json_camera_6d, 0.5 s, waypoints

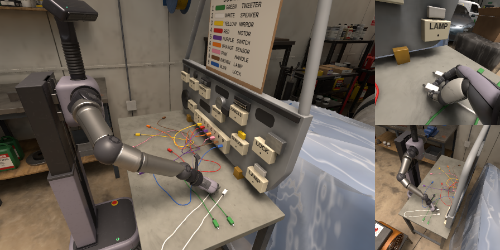R 122 278 869, 31 42 85, 82 35 -46, 3, tips 13 29 104, 14 51 106, 6 37 58, -8 34 52. Base. Camera 673, 3 -88 -48
{"arm": {"position": [0.122, 0.278, 0.869], "rotation": [0.488, -0.841, 0.231, 0.815, 0.346, -0.465], "gripper": 0.003, "thumb": [0.013, 0.029, 0.104], "index": [0.014, 0.051, 0.106], "middle": [0.006, 0.037, 0.058], "ring": [-0.008, 0.034, 0.052]}, "base": [0.000, 0.000, 0.000]}

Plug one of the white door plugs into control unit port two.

{"arm": {"position": [0.123, 0.247, 0.852], "rotation": [0.489, -0.842, 0.230, 0.815, 0.346, -0.465], "gripper": 0.000, "thumb": [0.013, 0.036, 0.102], "index": [0.014, 0.042, 0.103], "middle": [0.006, 0.037, 0.054], "ring": [-0.008, 0.035, 0.048]}, "base": [0.000, 0.000, 0.000]}
